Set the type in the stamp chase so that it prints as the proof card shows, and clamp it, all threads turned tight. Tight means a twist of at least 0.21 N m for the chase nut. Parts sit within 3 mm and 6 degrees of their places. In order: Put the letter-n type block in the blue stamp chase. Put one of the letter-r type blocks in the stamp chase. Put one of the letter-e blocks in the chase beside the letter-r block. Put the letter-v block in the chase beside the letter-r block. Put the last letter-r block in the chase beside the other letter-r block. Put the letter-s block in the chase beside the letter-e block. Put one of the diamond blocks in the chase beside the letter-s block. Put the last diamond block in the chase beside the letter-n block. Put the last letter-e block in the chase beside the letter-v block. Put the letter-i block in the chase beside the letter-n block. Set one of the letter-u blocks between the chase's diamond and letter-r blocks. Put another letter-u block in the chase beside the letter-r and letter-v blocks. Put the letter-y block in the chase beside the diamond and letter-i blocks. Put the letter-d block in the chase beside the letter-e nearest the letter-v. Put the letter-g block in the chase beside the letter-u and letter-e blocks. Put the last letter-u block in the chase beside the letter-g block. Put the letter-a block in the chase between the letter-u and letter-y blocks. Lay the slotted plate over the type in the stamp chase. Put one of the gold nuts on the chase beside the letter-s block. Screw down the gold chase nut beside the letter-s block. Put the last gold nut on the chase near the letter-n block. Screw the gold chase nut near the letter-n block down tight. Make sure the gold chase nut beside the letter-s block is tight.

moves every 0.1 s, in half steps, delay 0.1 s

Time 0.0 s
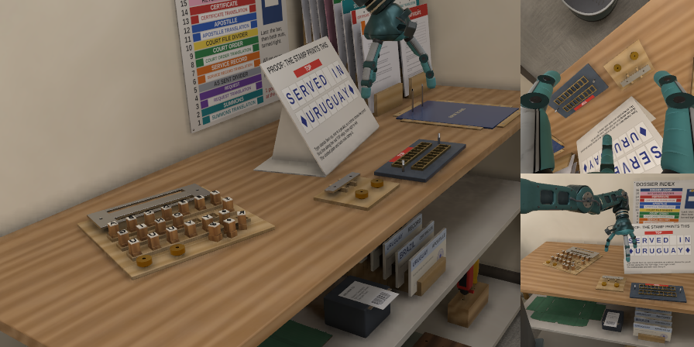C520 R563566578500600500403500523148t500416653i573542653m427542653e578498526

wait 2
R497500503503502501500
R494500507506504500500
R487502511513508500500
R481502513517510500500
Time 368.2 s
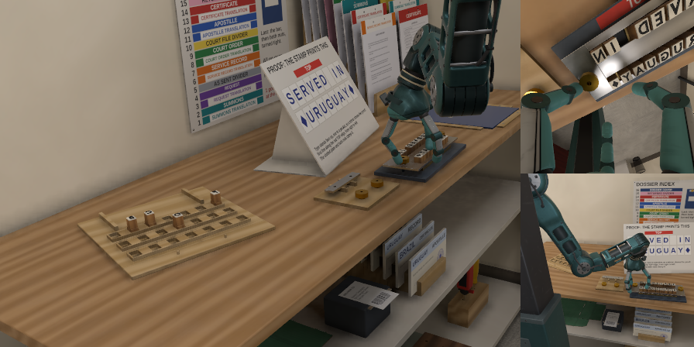C520 R580608587520598498598480493085t500448652i544525652m456525652e582558522

R516496532
R514480525t500502501
R513468517t500504501
R533478490t500504500
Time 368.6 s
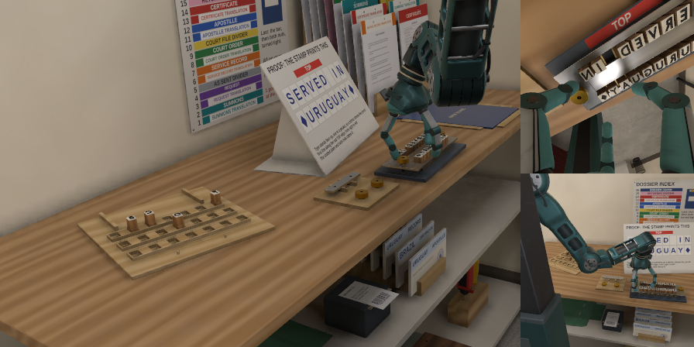C520 R582607594520598498598480492087t500445652i544525652m456525652e583555529

R554502463t500503500
R542522465
R513526482
R491518486
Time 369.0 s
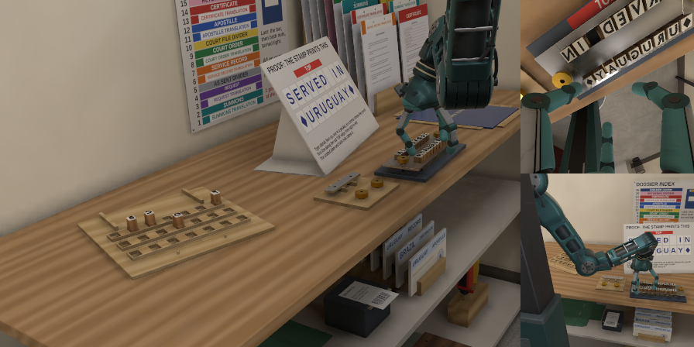C520 R590606590520598498598480492085t500449653i544525652m456525652e586557525

R478508482
R471502481
R464500484t500497500
R462500495t500494500
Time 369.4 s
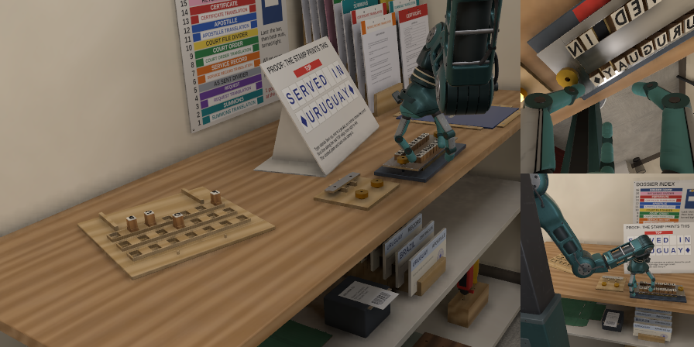C520 R587608586520598498598480492081t500455652i544525652m456525652e584559521

R463498514t500491500
R473500531t500490500
R488500541t500491500
R505500541t500497500
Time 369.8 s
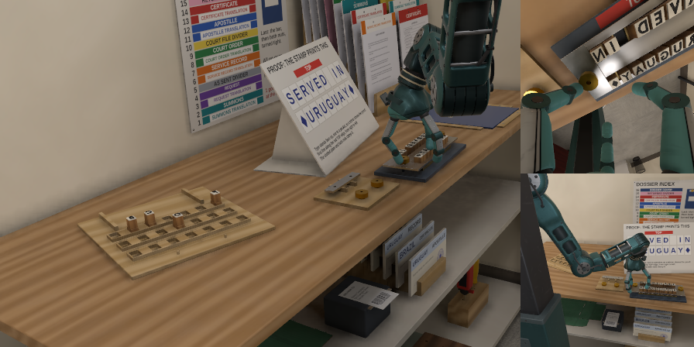C520 R581608587520598498598480493086t500448652i544525652m456525652e582558522

R514496533
R514480525t500502501
R512466515t500504501
R532478488t500504500
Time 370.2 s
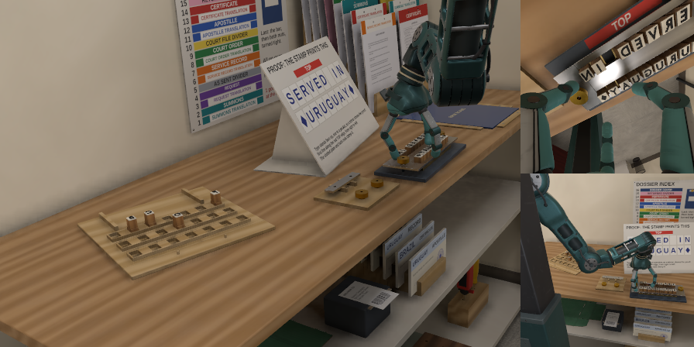C520 R582607594520598498598480492088t500445652i544525652m456525652e583555529

R554502463t500503500
R542522465t500502500
R513526484
R491520488
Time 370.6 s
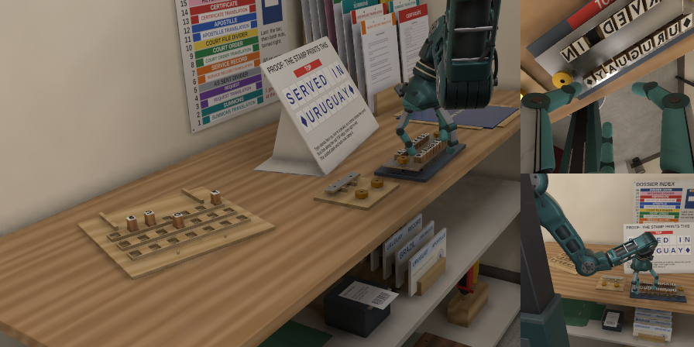C520 R590606590520598498598480492085t500449653i544525652m456525652e586557525

R478508482
R471500479
R463500482t500497500
R460500496t500494500
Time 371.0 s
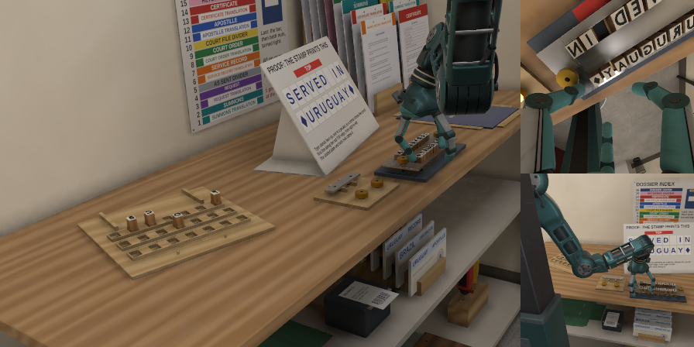C520 R587608586520598498598480492081t500455652i544525652m456525652e584559521

R463500514t500491500
R475500531t500490500
R488500541t500492500
R505498541t500497500
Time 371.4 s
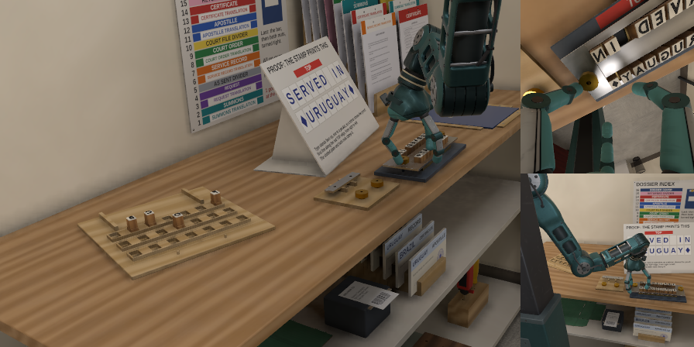C520 R580609588520598498598480493087t500446652i544525652m456525652e582558524

R514496533t500501500
R514480525t500502500
R512466515t500504500
R533478490t500504500
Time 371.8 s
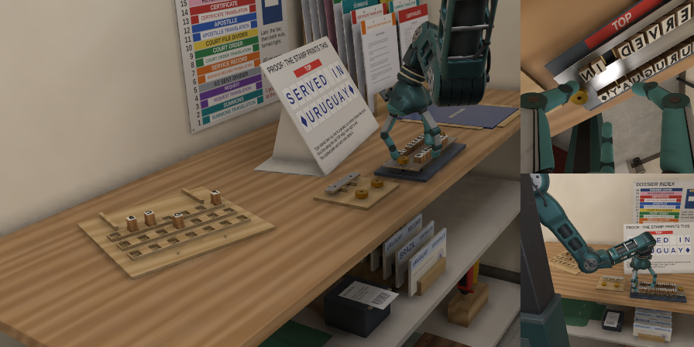C520 R582607594520598498598480492087t500445652i544525652m456525652e583555529

R555500465
R545508466t500502500
R520504484
R501500497
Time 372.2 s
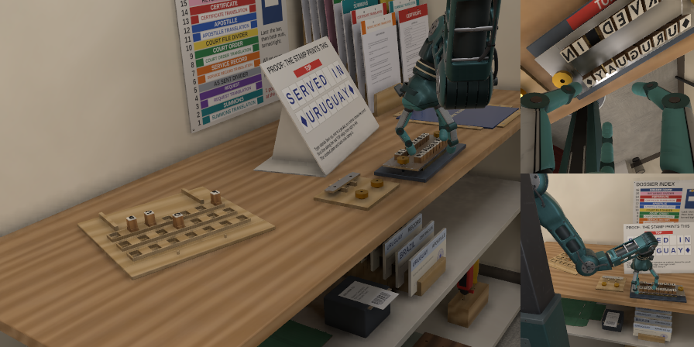C520 R590605590520598498598480492085t500449652i544525652m456525652e586557525

hold
R498502501
R498514501
R497524497
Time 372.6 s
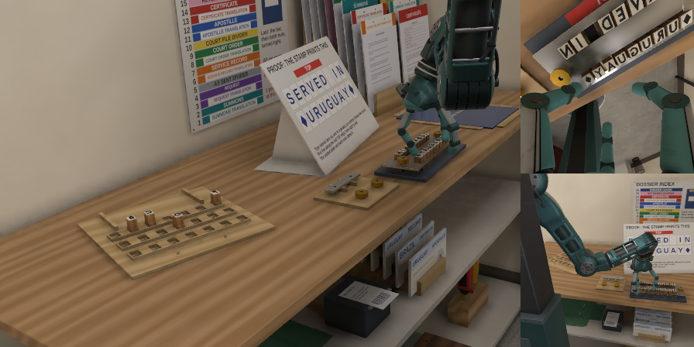C520 R591605589520598498598480492085t500449652i544525652m456525652e586557525

R489520487
R482506479
R471500479
R463500482
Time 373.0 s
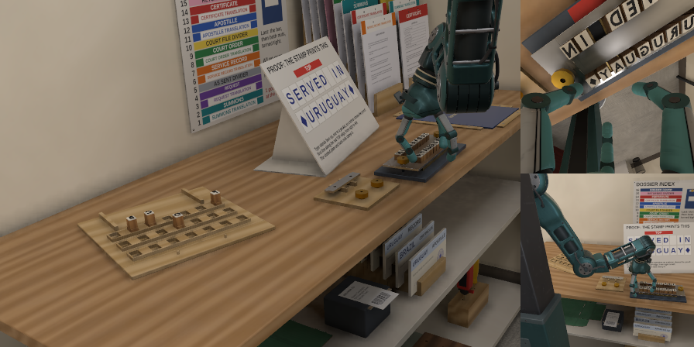C520 R589609587520598498598480492083t500452652i544525652m456525652e585558522

R461500498t500494501
R464500513t500492501
R474500529t500491501
R489500538
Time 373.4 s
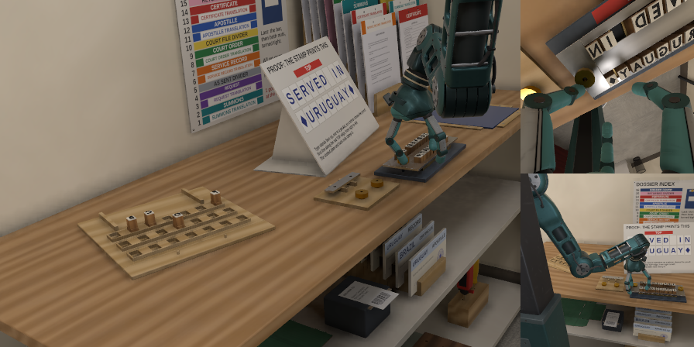C520 R582609585520598497598480493083t500452652i544525652m456525652e583559521

R506498540
R516496532
R514480527t500503500
R513468517t500505500
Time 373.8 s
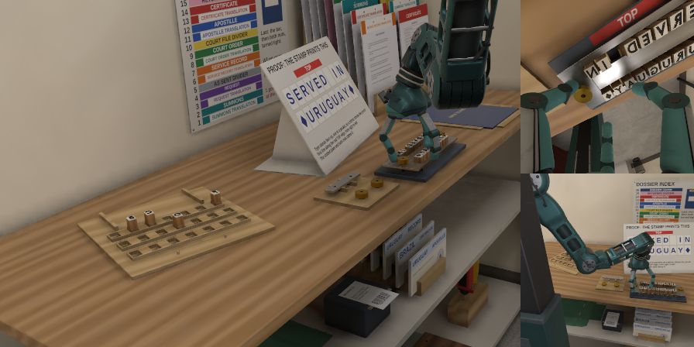C520 R582609593520598498598480492089t500443653i544525652m456525652e583556527

R534478487t500504500
R554502463t500503500
R542522465
R513526484
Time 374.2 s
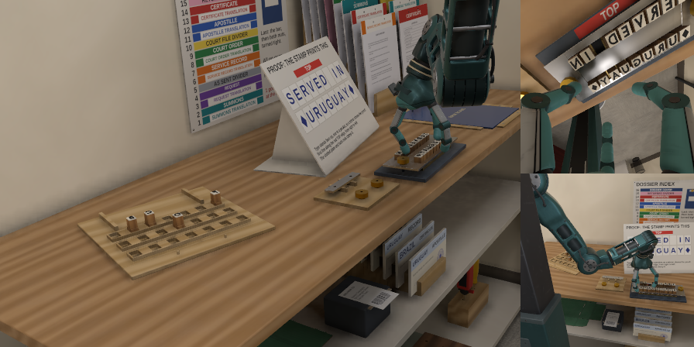C520 R590606590520598498598480492085t500449653i544525652m456525652e586557525

R491518488
R478508482
R471500479
R463500482t500497500
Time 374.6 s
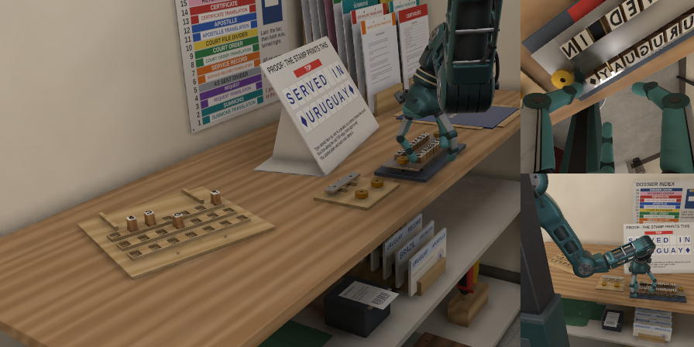C520 R589609587520598498598480492083t500452652i544525652m456525652e585558522

R461500498t500494500
R464500513t500492500
R474500529t500491500
R487498539t500492500
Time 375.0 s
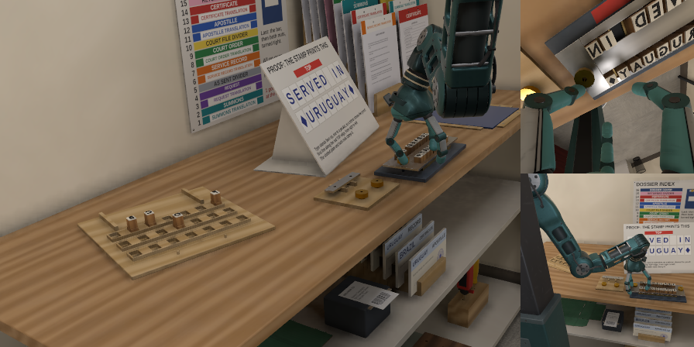C520 R581609586520598497598480493084t500451652i544525652m456525652e582558522

R505498541
R517496534t500501500
R514480525t500503501
R513466517t500505501
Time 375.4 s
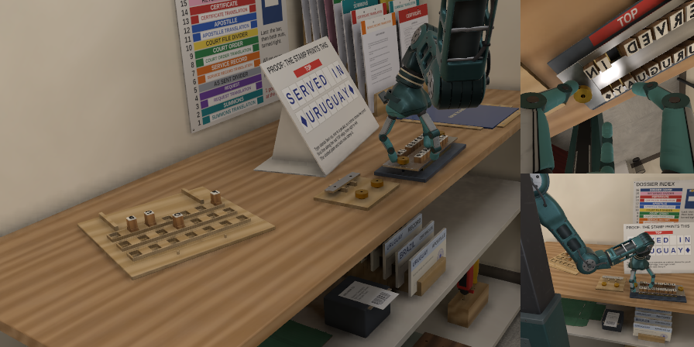C520 R582609593520598498598480492089t500443652i544525652m456525652e583556527

R532478488t500504500
R554502463t500503500
R542522465
R513528484t500501500
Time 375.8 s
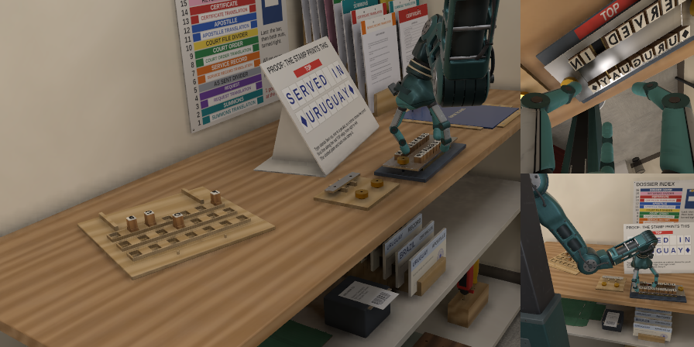C520 R590606590520598498598480492085t500449653i544525652m456525652e586557525

R491520486
R478508481
R471500481
R464500484
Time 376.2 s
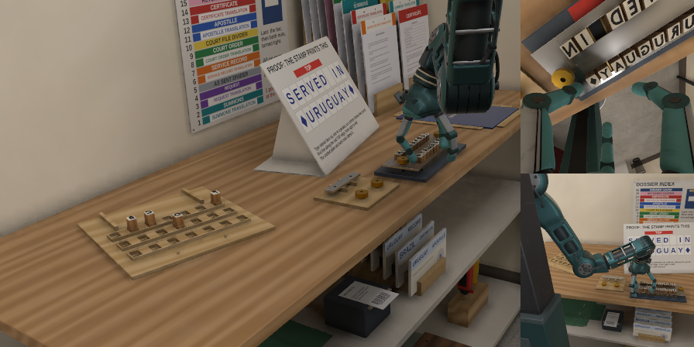C520 R588609587520598498598480492082t500453652i544525652m456525652e584559521

R461500498t500494500
R464500513t500492500
R474500529t500491500
R487498539t500493500
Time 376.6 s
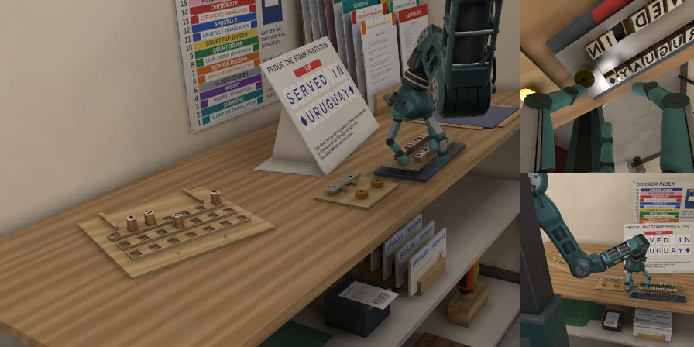C520 R581609586520598497598480493084t500451652i544525652m456525652e582558522

R505498541
R517496534t500501501
R514480527t500502501
R513466517t500505501
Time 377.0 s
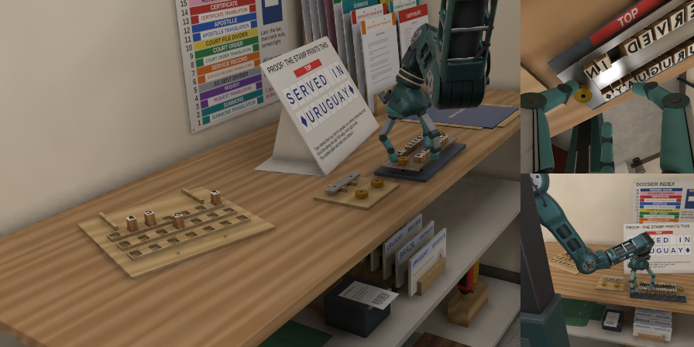C520 R582609593520598498598480492089t500443652i544525652m456525652e583556527

R532478488t500504500
R554500463
R544508464t500502499
R518504485
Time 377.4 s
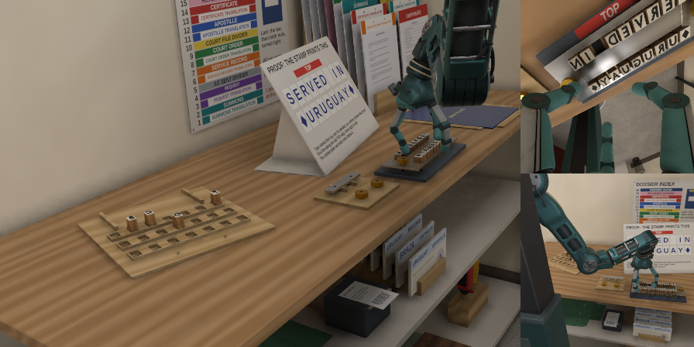C520 R588605591520598498598480492085t500448653i544525652m456525652e585557526

Rt500501500
hold
hold
hold
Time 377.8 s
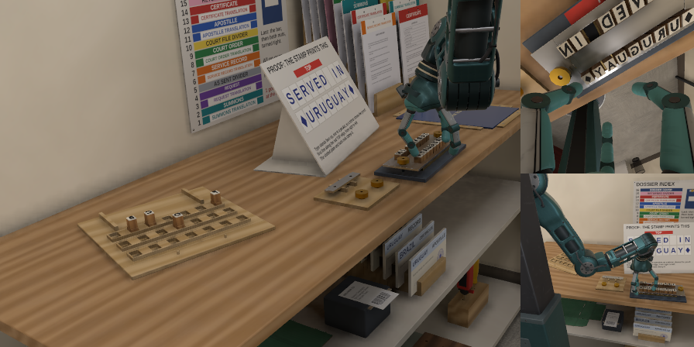C520 R591606589520598498598480492084t500450652i544525652m456525652e586557525

R498512501
R494524500
R486520490
R480506482
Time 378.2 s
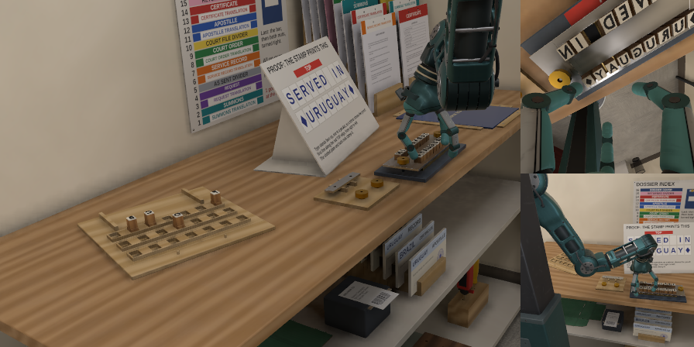C520 R590608589520598498598480492084t500450653i544525652m456525652e586557524

R473500478
R463500482t500496500
R460500496t500493500
R461498515t500490500
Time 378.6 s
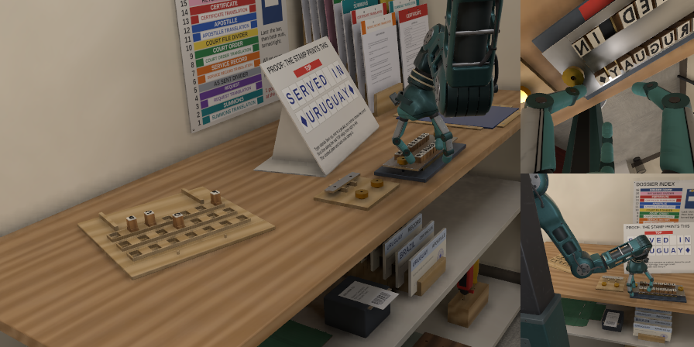C520 R585609585520598498598480492080t500456652i544525652m456525652e584559520

R471500532t500490501
R488500541t500492501
R506500538
R516494532t500502500
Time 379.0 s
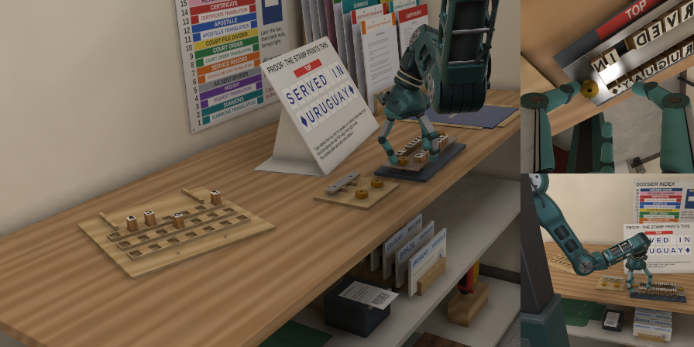C520 R580609591520598498598480492088t500445653i544525652m456525652e582557526

R515480524t500504500
R513468512t500504500
R532478488t500503500
R554502463
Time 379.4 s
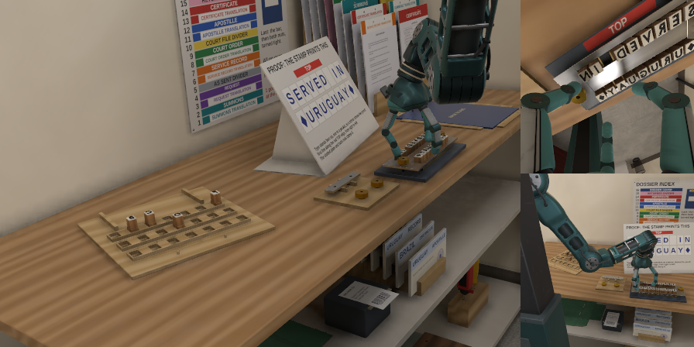C520 R583605595520598498598480492085t500448653i544525652m456525652e583555530

R542522465
R513526482
R491518486
R480508482
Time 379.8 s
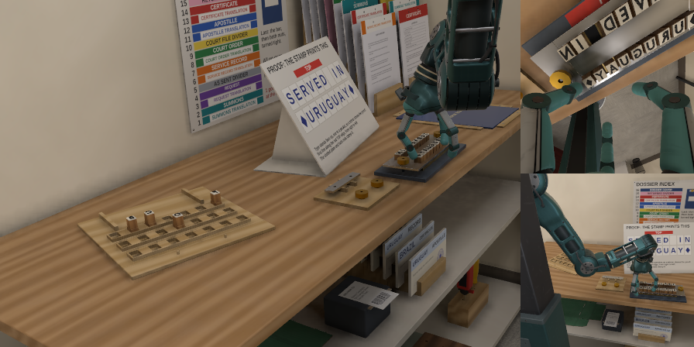C520 R590608589520598498598480492085t500449653i544525652m456525652e586557524

R471502479
R464500484t500496500
R460500496t500493500
R461500515t500491500
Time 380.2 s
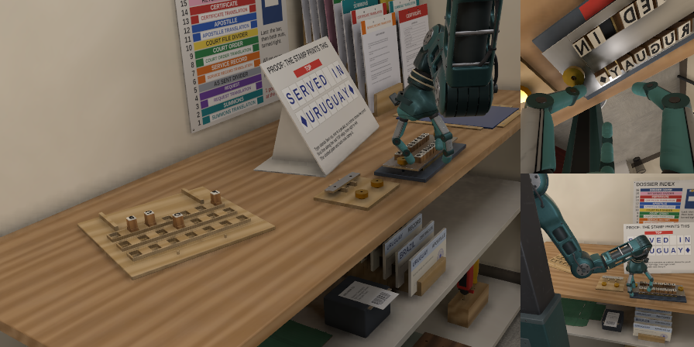C520 R585609585520598498598480492080t500456652i544525652m456525652e584559520

R471500532t500490500
R486498542t500493500
R506498538
R516496532t500502500
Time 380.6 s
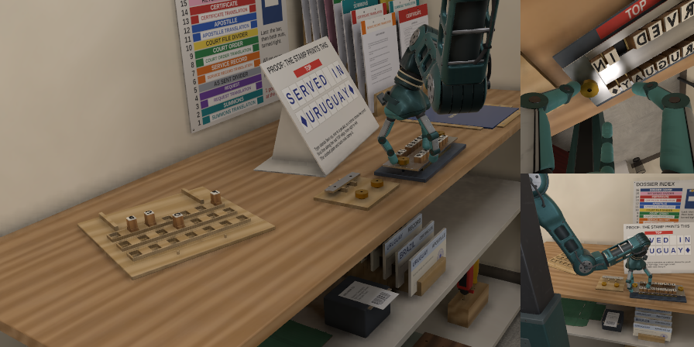C520 R580609590520598498598480492087t500446652i544525652m456525652e582557524

R515480524t500504500
R512468515
R532478488t500503500
R554502463
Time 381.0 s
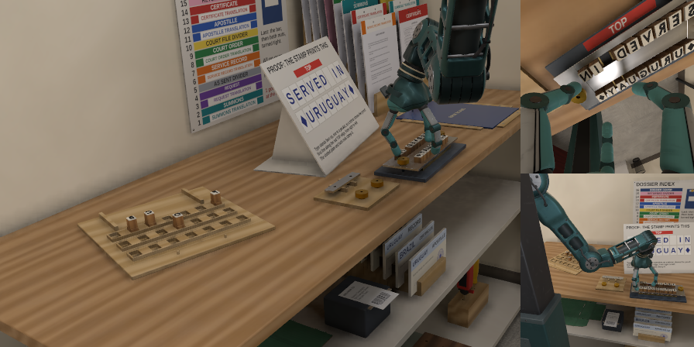C520 R583605595520598498598480492085t500448652i544525652m456525652e583555530

R542522465
R515528482
R491518486
R480508480
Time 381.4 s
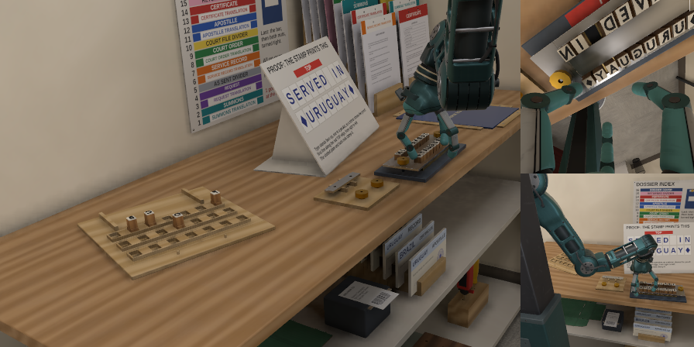C520 R590608589520598498598480492084t500450652i544525652m456525652e586557524

R471500479
R464500484t500496501
R459500498t500493501
R461500515t500491501
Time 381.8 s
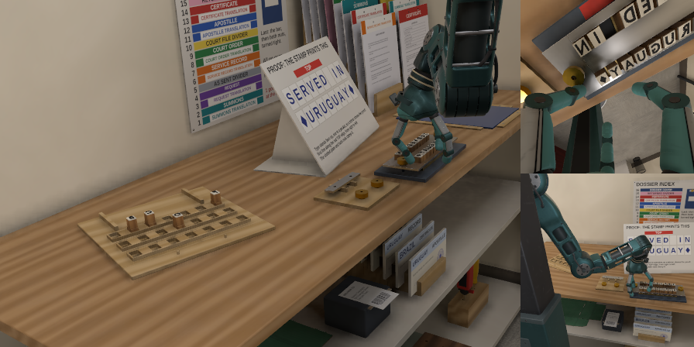C520 R584609585520598498598480492080t500455652i544525652m456525652e583559520

R473500531t500491501
R488498541t500494500
R506498538t500498500
R516496532
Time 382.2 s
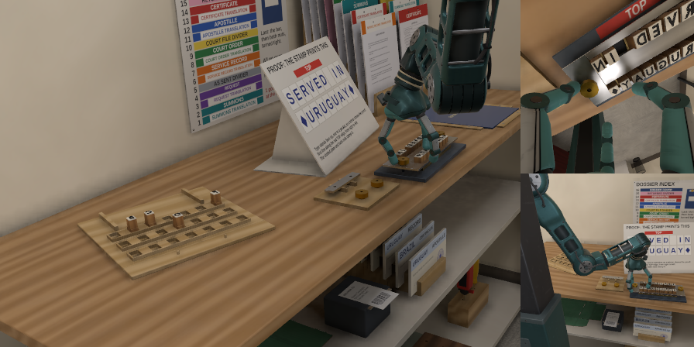C520 R580609590520598498598480492087t500446653i544525652m456525652e582557524

R515482524t500503500
R512468515t500504500
R532478488t500504500
R554500463
